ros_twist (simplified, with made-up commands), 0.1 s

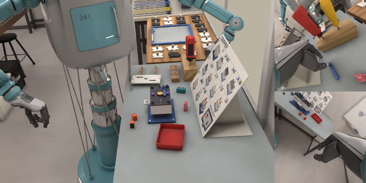R 412 -343 952, 0 0 -100, 58 82 0, 10, tips 15 29 125, 15 64 125, 7 44 74. L 228 551 882, 0 -1 -100, 13 99 -1, 11, tips 15 -29 124, 15 -65 125, 6 -44 74. Base. Camera 1409 -335 1599, -80 31 -51, 40 91 -9

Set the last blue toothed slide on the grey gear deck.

right_twist: {linear: {x: 0.000, y: 0.000, z: 0.000}, angular: {x: 0.00, y: 0.00, z: 0.00}}
right_gripper: {position: 0.010}
right_thumb: {thumb_x: 0.000, thumb_y: 0.000, thumb_z: 0.000}
right_index: {index_x: 0.000, index_y: 0.000, index_z: 0.000}
right_middle: {middle_x: 0.000, middle_y: 0.000, middle_z: 0.000}
left_twist: {linear: {x: -0.003, y: -0.003, z: -0.009}, angular: {x: -0.03, y: -0.03, z: -0.05}}
left_gripper: {position: 0.010}
left_thumb: {thumb_x: 0.000, thumb_y: 0.000, thumb_z: 0.000}
left_index: {index_x: 0.000, index_y: 0.000, index_z: 0.000}
left_middle: {middle_x: 0.000, middle_y: 0.000, middle_z: 0.000}
cmd_vel: {linear: {x: 0.000, y: 0.000}, angular: {z: 0.00}}
